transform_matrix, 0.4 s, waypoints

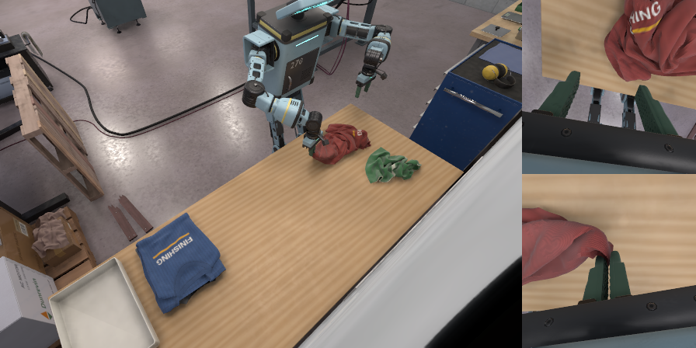R 522 -337 166, 8 1 -100, 17 -98 0, 5. L 444 125 272, 0 1 -100, 1 -100 -1, 70. Base. Camera 1087 -1096 1207, -48 36 -80, 63 78 -3
right matrix: 0.981 0.173 0.083 0.522 0.173 -0.985 0.011 -0.337 0.084 0.004 -0.996 0.166; gripper: 0.005
left matrix: 1.000 0.012 0.004 0.444 0.012 -1.000 0.005 0.125 0.004 -0.005 -1.000 0.272; gripper: 0.070
base: 0.000 0.000 0.000

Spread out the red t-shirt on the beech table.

right matrix: 0.982 0.171 0.083 0.523 0.171 -0.985 0.012 -0.338 0.084 0.002 -0.996 0.165; gripper: 0.000
left matrix: 1.000 0.012 0.004 0.444 0.012 -1.000 0.006 0.124 0.004 -0.006 -1.000 0.272
base: 0.002 -0.035 0.000
